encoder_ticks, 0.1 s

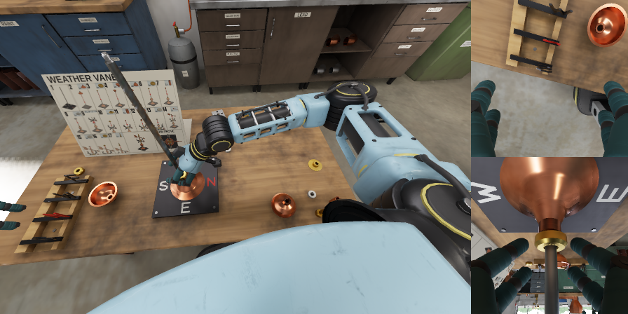R joints 79 34 -96 118 69 -43 -78, 396 78 102, 15 65 -74, -97 23 1, 43, tips 18 -30 131, 19 30 131, -19 29 131, -19 -29 131. L joints 118 100 -100 116 -86 108 -73, 340 452 210, 0 0 -100, 0 -100 0, 112, tips 19 66 131, 19 -66 131, -19 -66 131, -19 66 131. Torso joints 564. Base. Camera 118 -22 550, 51 -18 -84, -34 -94 0
2952,2434,960,3390,2831,1563,1164,43,18,-30,131,19,30,131,-19,29,131,-19,-29,131,3389,3186,910,3373,1065,3273,1223,112,19,66,131,19,-66,131,-19,-66,131,-19,66,131,564,0,0,2048

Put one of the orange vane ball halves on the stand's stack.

2958,2470,959,3419,2841,1565,1153,56,18,-42,131,19,41,131,-19,41,131,-19,-42,131,3387,3189,906,3376,1063,3268,1223,112,19,66,131,19,-66,131,-19,-66,131,-19,66,131,567,0,0,2048
